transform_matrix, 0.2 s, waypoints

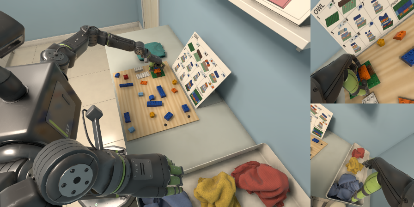R 370 -261 414, 0 0 -100, 100 0 0, 96, tips 15 -12 123, 21 106 124, 4 106 125, -13 107 122, -28 104 102. L 508 514 46, 0 -4 -100, -99 -11 0, 27, tips 16 -18 107, 17 -75 108, 6 -45 63, -10 -42 56, -22 -42 51. Base. Camera 377 -349 820, 7 59 -80, 99 -16 -3
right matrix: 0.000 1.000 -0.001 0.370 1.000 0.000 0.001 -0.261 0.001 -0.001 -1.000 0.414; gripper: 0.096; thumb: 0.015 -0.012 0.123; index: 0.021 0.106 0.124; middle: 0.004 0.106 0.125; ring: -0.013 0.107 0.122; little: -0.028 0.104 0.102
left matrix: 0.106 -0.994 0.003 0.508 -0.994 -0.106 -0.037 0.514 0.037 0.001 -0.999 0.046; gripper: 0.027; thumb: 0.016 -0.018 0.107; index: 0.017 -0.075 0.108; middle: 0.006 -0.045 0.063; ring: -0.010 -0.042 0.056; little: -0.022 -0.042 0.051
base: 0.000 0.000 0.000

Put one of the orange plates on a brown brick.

left matrix: 0.097 -0.995 0.002 0.507 -0.988 -0.096 -0.124 0.516 0.124 0.010 -0.992 0.043; gripper: 0.011; thumb: 0.017 -0.030 0.104; index: 0.018 -0.063 0.103; ring: -0.010 -0.042 0.057
